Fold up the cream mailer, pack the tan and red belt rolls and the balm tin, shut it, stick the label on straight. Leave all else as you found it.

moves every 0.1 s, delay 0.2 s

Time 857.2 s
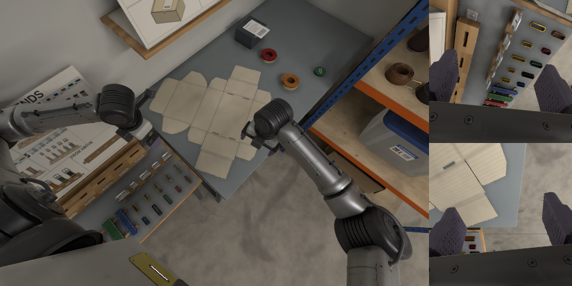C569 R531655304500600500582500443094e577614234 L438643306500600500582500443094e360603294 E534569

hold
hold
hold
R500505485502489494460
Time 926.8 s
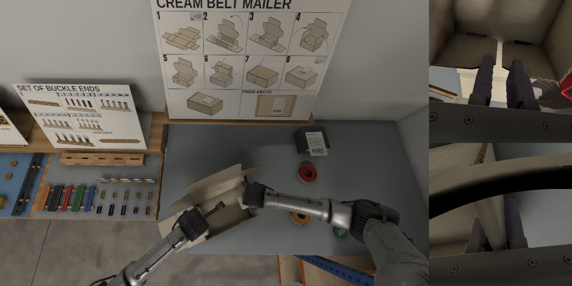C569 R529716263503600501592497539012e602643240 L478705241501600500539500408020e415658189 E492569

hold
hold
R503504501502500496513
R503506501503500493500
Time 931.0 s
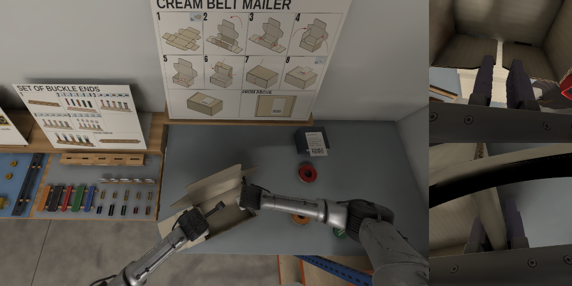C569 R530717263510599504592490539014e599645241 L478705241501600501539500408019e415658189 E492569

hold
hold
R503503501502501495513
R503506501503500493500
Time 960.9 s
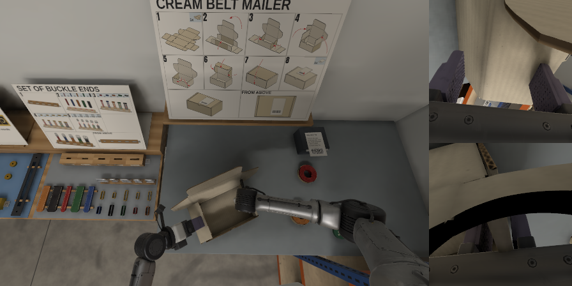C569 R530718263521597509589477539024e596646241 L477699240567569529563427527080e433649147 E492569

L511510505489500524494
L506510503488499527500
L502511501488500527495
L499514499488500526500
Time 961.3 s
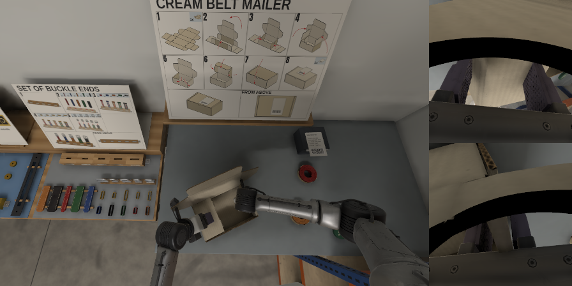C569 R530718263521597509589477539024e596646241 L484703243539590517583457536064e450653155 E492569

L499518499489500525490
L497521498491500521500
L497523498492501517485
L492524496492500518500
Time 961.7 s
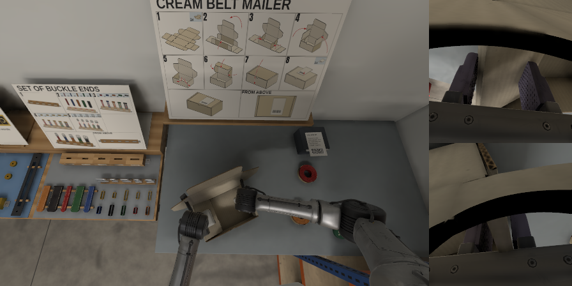C569 R531718263521597509589477539024e596646241 L483708243508600504591491540050e457654162 E492569

L490520494491500520490
L492514495494501513490
L495508496497500504490
L496505496499500500490
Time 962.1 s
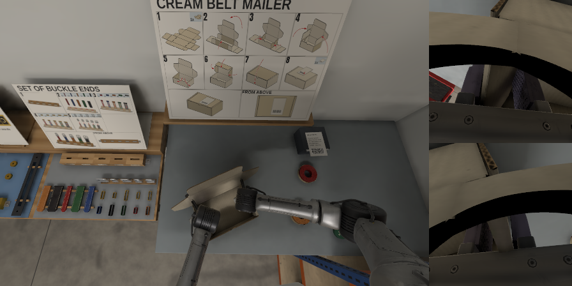C569 R531718263520597509589478539024e596646241 L479715241481598492590520539035e460656169 E492569

L496503496500500499490
L496502497501500496490
L498502498503500493490
L499502498504501491490
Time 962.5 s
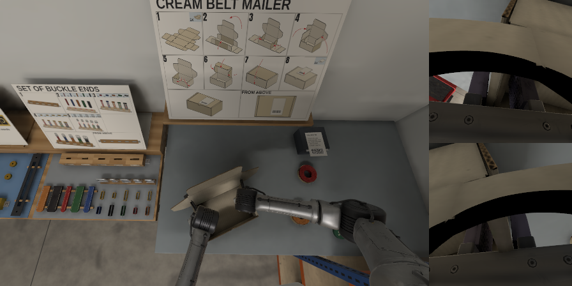C569 R530718263521597509589478539024e596646241 L478716241485599494590516539023e459656167 E492569

L499502498504501491490
L498501498502500495491
L498501497500500499493
L497501497499500501494
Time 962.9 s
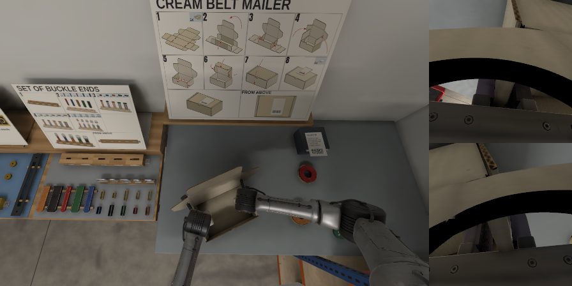C569 R530718263521597509589477539024e596646241 L479716241498600499592502540013e457655165 E492569

hold
L498501498
L498502498498501503512
L498505498497501505500
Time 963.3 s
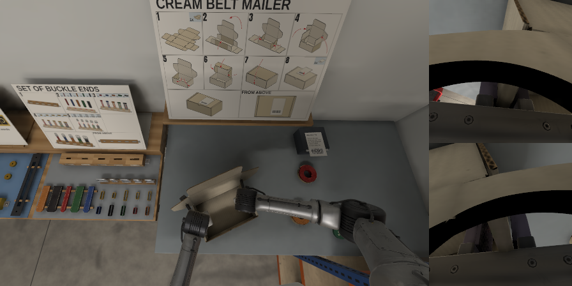C569 R531718263521597509589477539024e596646241 L479716241498600500592501540010e456655164 E492569

L498506498496500508500
L497505498495500510500
L498502498496500509500
L498502499497500508500
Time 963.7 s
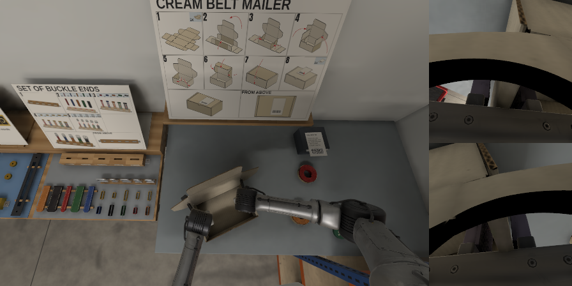C569 R530718263521597509589477539024e596646241 L478717240491600496591509540022e457655165 E492569

L498502498497500506497
hold
hold
L499502499500500501500
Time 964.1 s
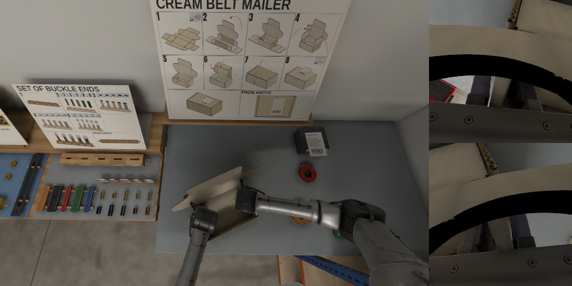C569 R530718263521597509589477539024e596646241 L478717240482598492590520539023e459656168 E492569

hold
hold
L499503499
L499505499
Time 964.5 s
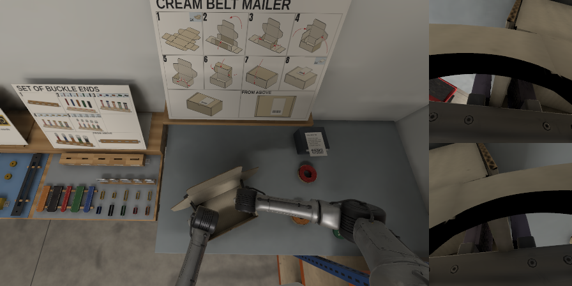C569 R530718263521597509589477539024e596646241 L478717240482598492590520539021e459656168 E492569

L499507499
L499510499500500500500
L499511499
L499510499500500500496
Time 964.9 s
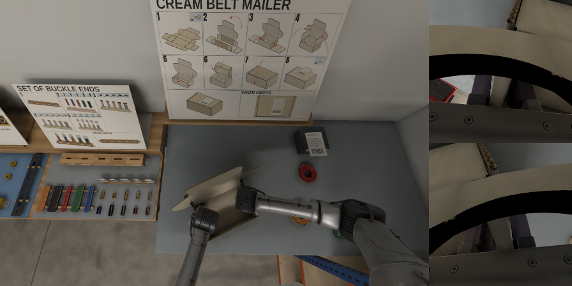C569 R530718263521597509589478539024e596646241 L478718240482598492590520539021e459656168 E492569

L498510499499501501510
L498510499499501502500
L498510499499500503500
hold
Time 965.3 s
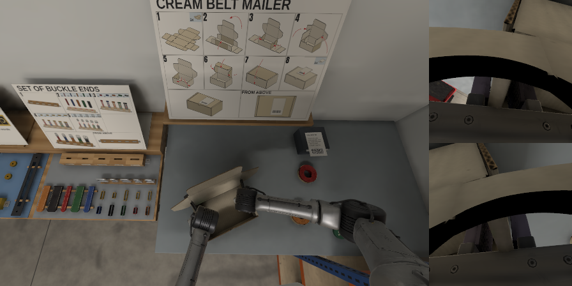C569 R530718263521597509589478539024e596646241 L478718240482598492590520539022e459656169 E492569

hold
L499510499500500501497
hold
hold
L498510499499500501496
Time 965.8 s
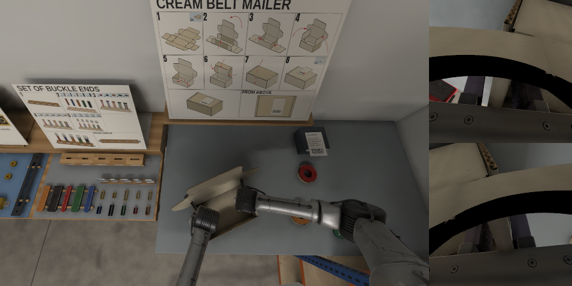C569 R530718263521597509589478539024e596646241 L478718240481598492590521539032e460656169 E492569

hold
L499510499500500501497
hold
L499510499499500501497
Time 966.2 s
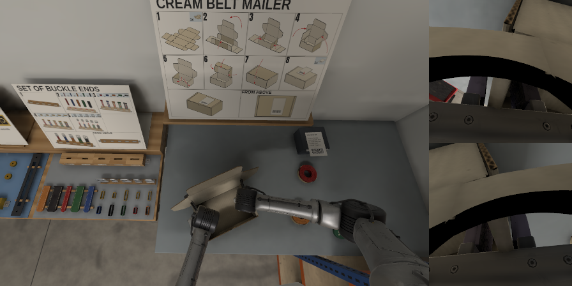C569 R530718263521597509589478539024e596646241 L478718240480598492590521539025e460656169 E492569

hold
hold
L498504499
L499500499500500500490
L499498499502500496490
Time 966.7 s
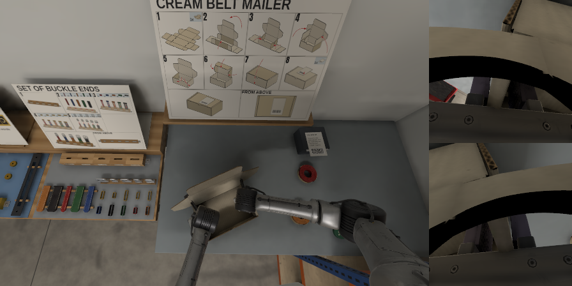C569 R530718263521597509589478539024e596646241 L478718240480598491590521539023e460656169 E492569

L501498500503500493490
L501499500503500493491
L500499500503500494492
L500499500503500494493
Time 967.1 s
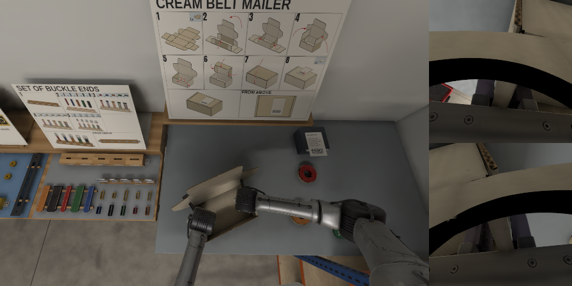C569 R531718263521597509589477539024e596646241 L478717240488599495591513539015e459656167 E492569

L500500499502500495500
L499501499
L499500499500500501496
hold
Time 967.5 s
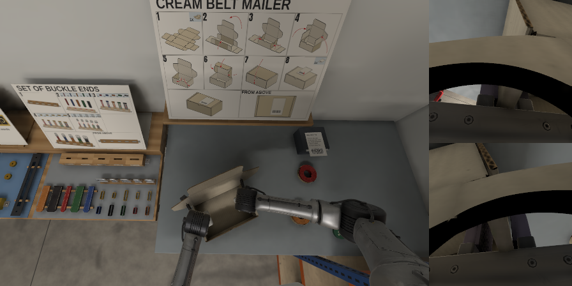C569 R531718263521597509589477539024e596646241 L479717241498600499592502540009e457655164 E492569

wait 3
L498501498
hold
hold
L499504498499501502508
L499507498499501503500
L499509498498500504500
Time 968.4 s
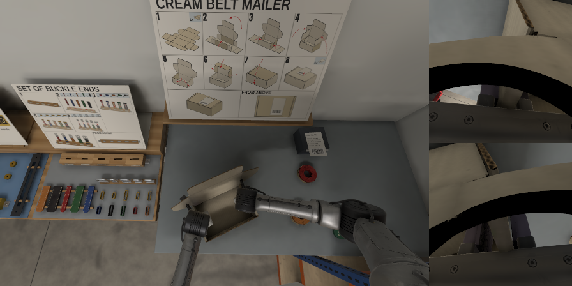C569 R531718263521597509589477539024e596646241 L479717241498600499592502540009e457655164 E492569

L499510498498500505500
L499512498499500503508
L499514498
L499513498499501502508
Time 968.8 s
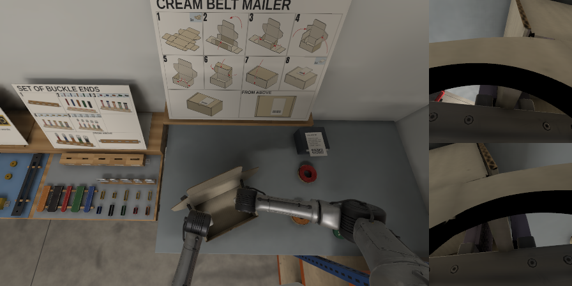C569 R530719263521597509589478539024e596646241 L478718241496600498592505540011e457655165 E492569

hold
hold
L497505498498500505512
L496499497496500508500
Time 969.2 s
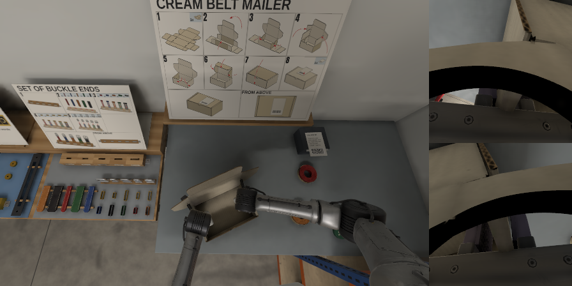C569 R530718263521597509589478539024e596646241 L478719241496600498592505540011e457655165 E492569

L497498497495500510500
L499500498495501511500
L500504499497501508500
L499507499498500504500
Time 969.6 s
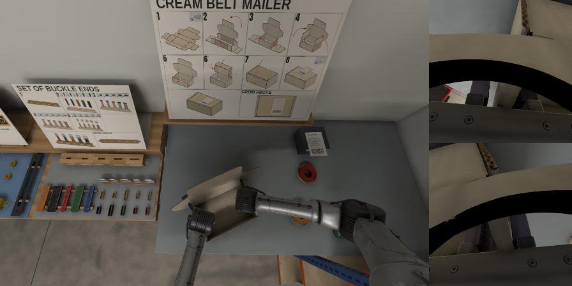C569 R530718263521597509589477539024e596646241 L477717240483598493590518539023e459656167 E492569

L499509499
L499510499
hold
L499509499
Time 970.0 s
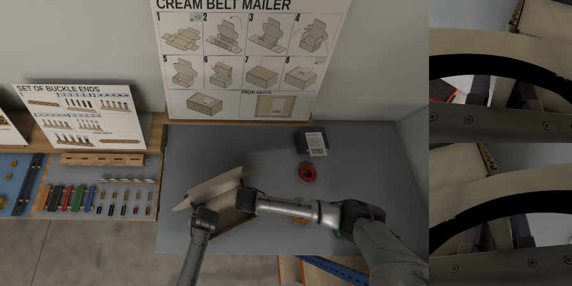C569 R530718263521597509589477539024e596646241 L477718240480598491590521539023e460656168 E492569

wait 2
R502506499500500500513
R502503500
R503500501
R503496501500500500500
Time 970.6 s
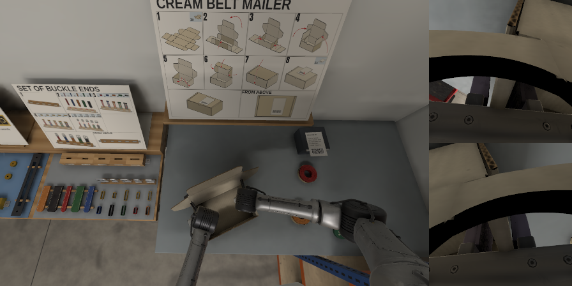C569 R531718263520598509590478539024e596646241 L477718240481598492590521539023e460656168 E492569

R501482501498500504500e511491505
R498467500496499509530e518486507
R500455500494497513500
R508453499493493514500 L499508499500500501513
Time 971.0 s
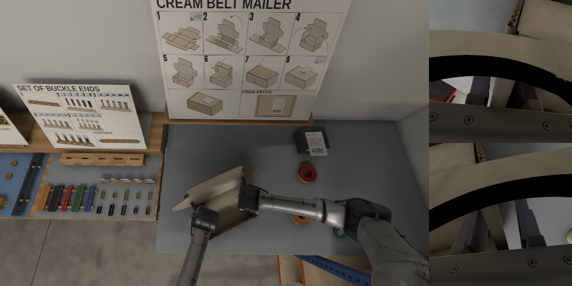C569 R531711264514599506590484540045e601643242 L477718240481598491590521539023e460656169 E492569

R526465504495484510500 L498506499
R542481507497475504500 L498503498
R550491507499471500500 L497500498
R549494504500470500534 L497496498
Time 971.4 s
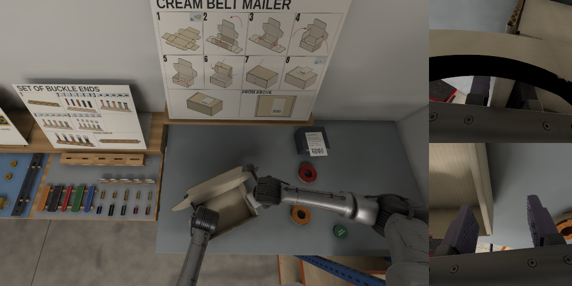C569 R537697264500600501584500555061e612634243 L477718240480598491590521539027e460656168 E492569

R545498498500470500500 L500484499501500497500
R542501494500471500500 L503471502503500493500
R539503490499471500500 L504460503506501488500e495496485
R537505487499470500500 L501456500508503484540
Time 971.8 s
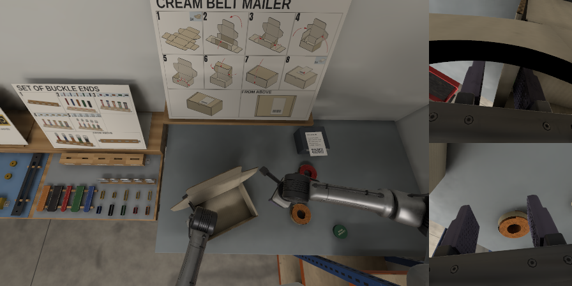C569 R557694265500600500553500585062e627618242 L477713240483598492590519539036e460655167 E492569

R535506485500470500500 L488463494509509483540
R535507483500470500500 L476474489510515484540
R534507482500471500500 L468482485511519486540
R534507483500471500500 L467485484512520487533
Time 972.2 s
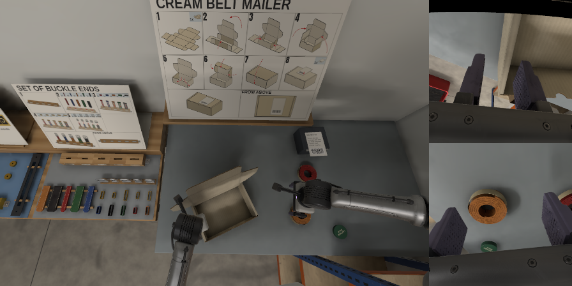C569 R573696259500600500512500599094e636606238 L475697239505600504595494531042e455654159 E492569

R535507484500471499500 L467486484512520487500
R533506485500472500500 L466487483511521487500
R521504490500482500500 L466486483511521488500
L469487484511519488500
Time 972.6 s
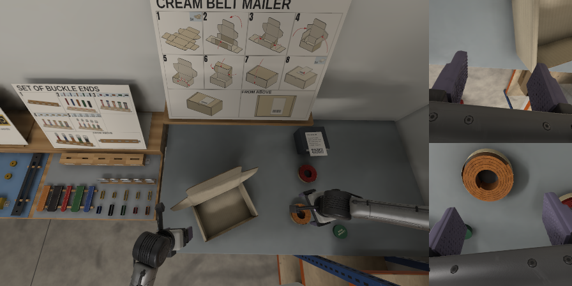C569 R589699251500600500465500594094e642595232 L459690231530594516595470496080e424646145 E492569

L480491491507512492500
hold
hold
hold
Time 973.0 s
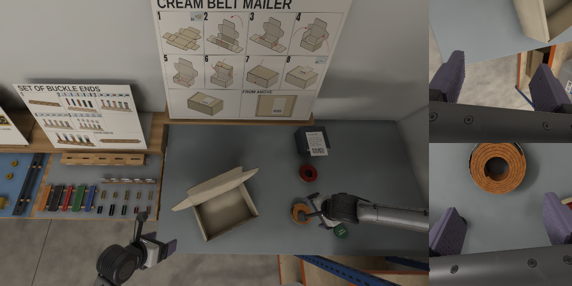C570 R591700250500600500460500592094e643593231 L450686227543588518589461476080e406638141 E492569

L499501499
hold
hold
R500500501
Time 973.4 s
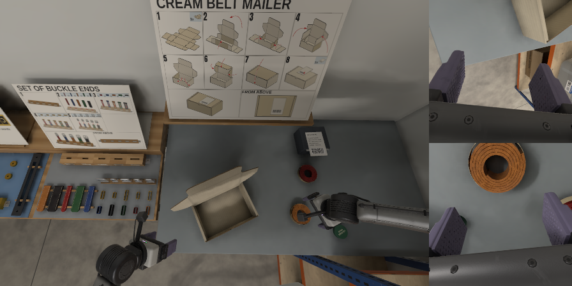C569 R591700250500600500460500592094e643594231 L450686227543588518589461476080e406638141 E492569

hold
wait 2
R500501499 L500500501 B500500501
R502501496500501500500 L501500503500501500500 B500500505
R505500492500502500500 L503500504500502500500 B500500511
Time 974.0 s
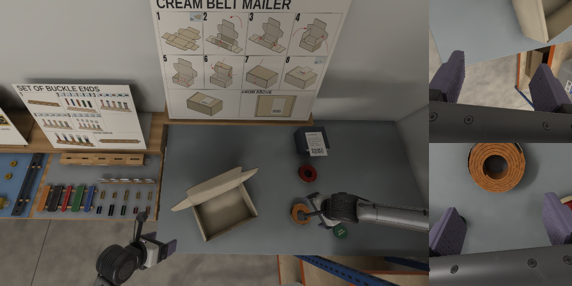C569 R591700250500600500460500592094e643594231 L450686227543588518589461476080e406638141 E492569

R507500490500503500500 L504500505500503500500 B500500515
R507500489500504500500 L504500505500504500500 B500500517
R506500490500503500500 L504500505500504500500 B500500517
R505500491500502500500 L504500504500503500500 B500500515
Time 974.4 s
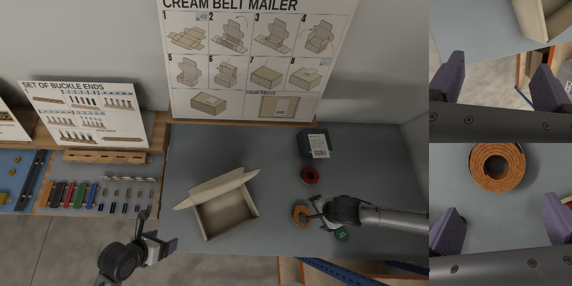C569 R592700248500600500463500593094e643592230 L451686228544588517588461474080e406639143 E492569

R503500493500502500500 L503501503 B500500511
hold
R501500499
L500500500
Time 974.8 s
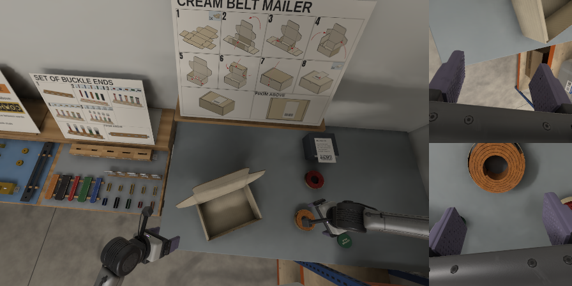C569 R595700244500600500466500594094e644591228 L453686230544588516587461470080e405641146 E492569

hold
hold
R492515497
R485529494
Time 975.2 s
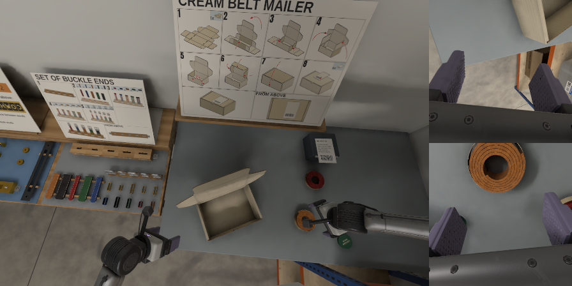C569 R595700244500600500467500594094e644591228 L453686230544588516587461470080e405641146 E492569

R483536493
R489534496
R496531498
R499527499
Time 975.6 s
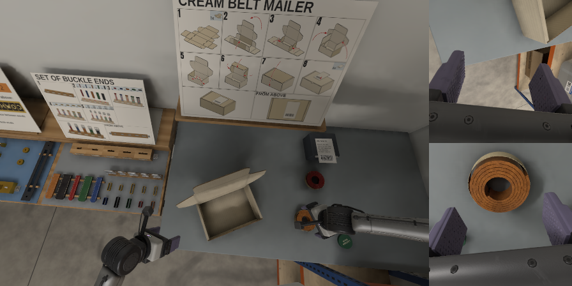C569 R590711242500600500467500594094e640604230 L453686230544588516587461470080e406641146 E492569

R500520500
R500512500
R500505500
hold
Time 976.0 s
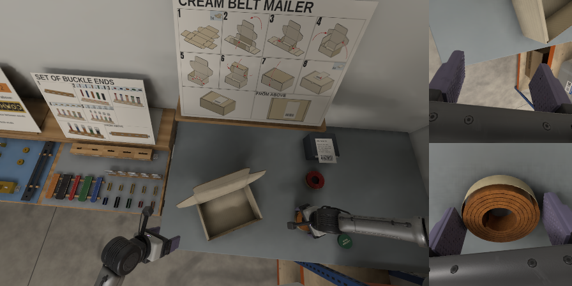C569 R589721241500600500467500594094e637609230 L453686230544588516587461470080e406641146 E492569

R500500500
R500500500500500500480
hold
hold
hold
